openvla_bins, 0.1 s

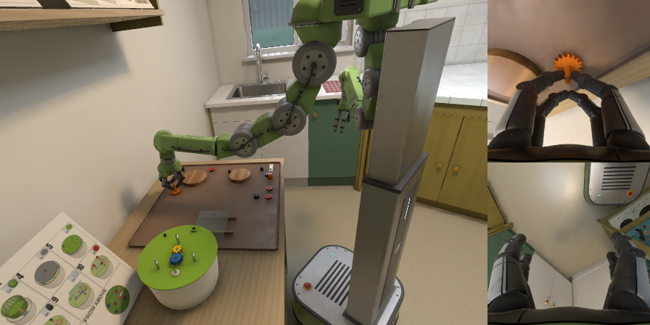R 535 -197 1365, 12 86 49, -71 42 -57, 126, tips 18 -74 147, 18 74 147, -18 74 147, -18 -74 147. L -313 95 1137, -9 69 72, -81 37 -46, 6, tips 18 9 147, 18 -13 146, -18 -6 145, -18 5 146. Base. Camera 647, -12 -86 -49

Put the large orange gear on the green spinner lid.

128 128 128 128 128 128 255 128 128 128 128 128 128 128 128 128 128 128 128 128 126 127 128 128 128 1 128 128 128 128 128 128 128 128 128 128 128 128 128 128 128
